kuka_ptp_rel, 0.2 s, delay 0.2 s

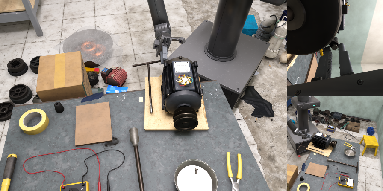R joints 61 94 18 104 -92 -71 61, 510 -98 158, 82 57 0, -13 18 98, 15. Camera 1180 293 871, -50 -38 -78, -59 81 -1

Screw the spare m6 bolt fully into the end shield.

PTP_REL {A1 0.63, A2 0.11, A3 0.45, A4 0.24, A5 -0.49, A6 0.38, A7 -17.06}
